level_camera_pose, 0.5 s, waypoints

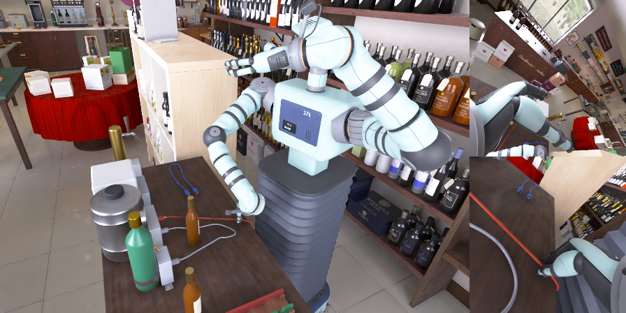R 31 804 872, -12 99 1, -7 -2 100, 0, tips 14 36 106, 19 42 106, 4 38 105. L 29 125 681, -49 4 87, 78 -42 46, 81, tips 13 10 103, 18 -89 104, 3 -89 105. Base. Camera 822, 1 50 86, 100 -2 0
R508701468488599501493498600000t500500500i500500500m500500500 L507531420451504587578458546081t500500500i500500500m500500500 B500500500

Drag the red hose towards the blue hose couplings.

R517696472491600496489503599000t499508498i498494498m500498499 L508531421451504587578458546081
